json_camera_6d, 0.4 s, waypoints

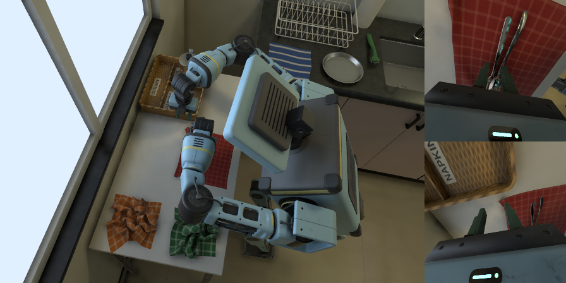R -123 -107 1326, -8 49 87, 98 21 -3, 41. L -47 52 1305, -7 49 87, 98 20 -3, 26. Base. Camera 1183, 7 -50 -87
{"right": {"position": [-0.123, -0.107, 1.326], "rotation": [0.198, -0.843, 0.500, 0.977, 0.210, -0.032], "gripper": 0.041}, "left": {"position": [-0.047, 0.052, 1.305], "rotation": [0.186, -0.847, 0.497, 0.980, 0.198, -0.030], "gripper": 0.026}, "base": [0.000, 0.000, 0.000]}

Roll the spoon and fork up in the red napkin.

{"right": {"position": [-0.123, -0.107, 1.326], "rotation": [0.198, -0.843, 0.500, 0.977, 0.210, -0.032], "gripper": 0.041}, "left": {"position": [-0.047, 0.051, 1.303], "rotation": [0.187, -0.847, 0.497, 0.980, 0.198, -0.030], "gripper": 0.026}, "base": [0.000, 0.000, 0.000]}
